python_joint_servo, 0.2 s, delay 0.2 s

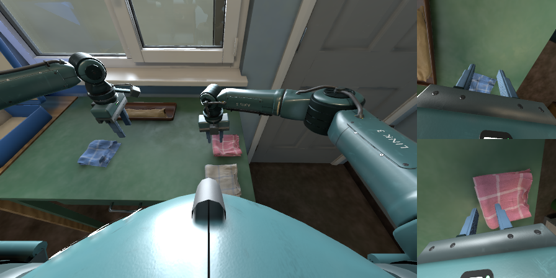R joints 80 9 -99 70 -97 81 -118, 509 -27 789, -1 -8 -100, 0 -100 8, 38. L joints 91 57 -95 97 91 -86 -49, 475 299 891, -1 0 -100, -100 -1 1, 50. Torso joints 344. Base. Head 0 50. Camera 106 0 1268, 65 0 -76, 0 -100 0
right.servo_j([1.403, 0.160, -1.722, 1.217, -1.701, 1.421, -2.057])
right.gripper.move(0.038)
left.servo_j([1.592, 0.992, -1.661, 1.696, 1.581, -1.505, -0.856])
left.gripper.move(0.050)
torso.move(0.344)
base.move(0.000, 0.000, 0.000)
head.move(0.001, 0.869)

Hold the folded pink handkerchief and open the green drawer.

right.servo_j([1.381, 0.153, -1.733, 1.197, -1.714, 1.398, -2.064])
